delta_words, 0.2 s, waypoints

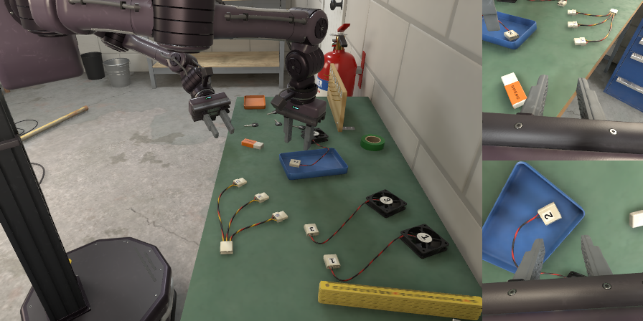R 129 434 791, -1 99 10, -78 -7 62, 45. L -64 435 864, 42 41 -81, -89 2 -45, 35. Camera 491, -2 52 85, 100 3 0

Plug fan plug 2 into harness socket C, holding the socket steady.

R left 7 down 2 near 10 tipnear 2 cw 22 tipleft 1 L down 1 tipaway 0 open 1
